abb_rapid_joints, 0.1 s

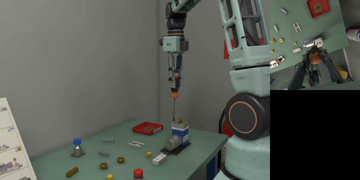R joints 24 11 -16 93 3 77 -35, 383 -273 272, 0 0 -100, -9 -100 0, 30. Torso joints 376. Base. Camera -69 605 402, 59 -79 -16, -80 -60 -2
MoveAbsJ [24.3,10.6,-15.6,93.0,3.0,76.8,-35.0], vmax, fine, tool0;
g_MoveTo 30.4;
Set_torso [375.8];
Set_base [0.0,0.0,0.0];

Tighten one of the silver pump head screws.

MoveAbsJ [26.8,10.9,-12.6,92.3,2.3,77.0,-63.8], vmax, fine, tool0;
g_MoveTo 21.1;
Set_base [0.0,-0.2,0.0];
